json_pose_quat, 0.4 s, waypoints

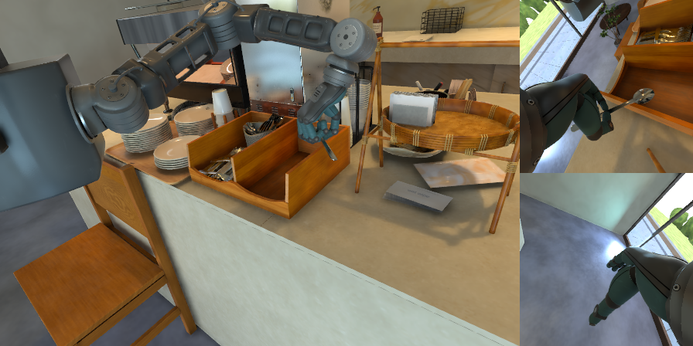R 526 67 1180, 0 0 -100, 100 0 0, 96, tips 15 -12 123, 21 106 124, 4 106 125, -13 107 122. L 201 646 1070, 3 16 -99, 13 98 16, 0, tips 17 -34 107, 19 -52 108, 7 -43 69, -10 -41 61. Base. Camera 796 328 1396, -84 23 -50, 34 93 -14
{"right": {"position": [0.526, 0.067, 1.180], "rotation": [0.000, -0.707, -0.707, 0.000], "gripper": 0.096, "thumb": [0.015, -0.012, 0.123], "index": [0.021, 0.106, 0.124], "middle": [0.004, 0.106, 0.125], "ring": [-0.013, 0.107, 0.122]}, "left": {"position": [0.201, 0.646, 1.070], "rotation": [0.011, 0.067, 0.994, 0.081], "gripper": 0.000, "thumb": [0.017, -0.034, 0.107], "index": [0.019, -0.052, 0.108], "middle": [0.007, -0.043, 0.069], "ring": [-0.010, -0.041, 0.061]}, "base": [0.000, 0.000, 0.000]}

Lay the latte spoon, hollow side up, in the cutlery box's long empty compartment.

{"left": {"position": [0.117, 0.624, 1.074], "rotation": [0.034, 0.309, 0.947, 0.083], "thumb": [0.017, -0.036, 0.106], "index": [0.019, -0.050, 0.107]}}
